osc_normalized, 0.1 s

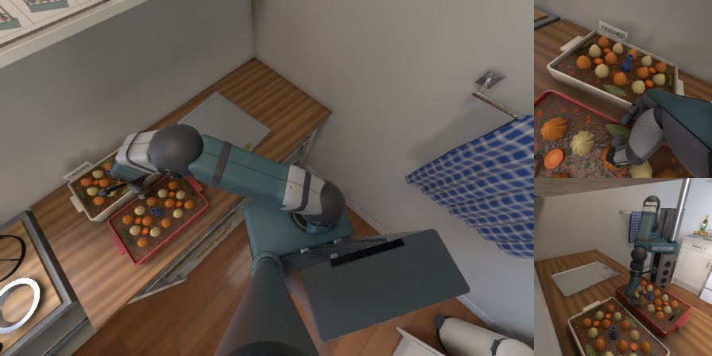R 329 616 61, -43 14 -89, 86 38 -35, 14, tips 17 21 107, 18 57 108, 6 44 69. Base. Camera -6 159 790, 35 -9 -93, -25 -97 0

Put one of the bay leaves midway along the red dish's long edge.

[0.001, 0.002, -0.018, 0.000, 0.000, 0.000, 0.75, 0.000, 0.000, 0.000, 0.000, 0.000, 0.000, 0.000, 0.000, 0.000, 0.000, 0.000, 0.000]
